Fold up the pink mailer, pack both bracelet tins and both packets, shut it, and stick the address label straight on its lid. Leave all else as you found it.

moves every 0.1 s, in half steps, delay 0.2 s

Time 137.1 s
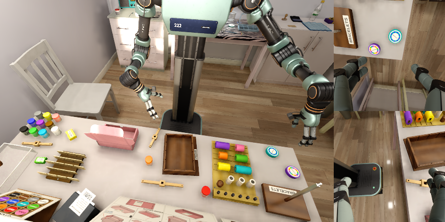C548 R490674410563577489483500401126t500415639i512584640m488584641e461633495 L652658352516598489517508598090t500554646i512447647m488447647e649607438

L490534506513568500500
L490534506512570502500
L488536505512570502500
L488536505510572503500
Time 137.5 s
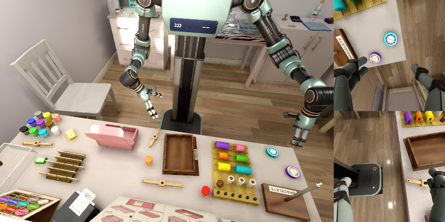C548 R490674410563577489483500401126t500415639i512584640m488584641e461633495 L650665353511599492557500582090t500554646i512447647m488447647e646610438

L487536507510574503500
L489536508510574503500
L490536506507572504500
L488534505507570504500
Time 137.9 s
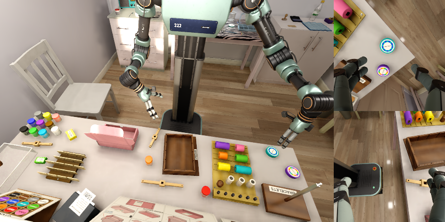C548 R490674410563577489483500401126t500415639i512584640m488584641e461633495 L648673354506600495590497543090t500554646i512447647m488447647e642613436

L490532506507564504500
L491526504504554505500
L494518503503540504500
L496508503502522501500
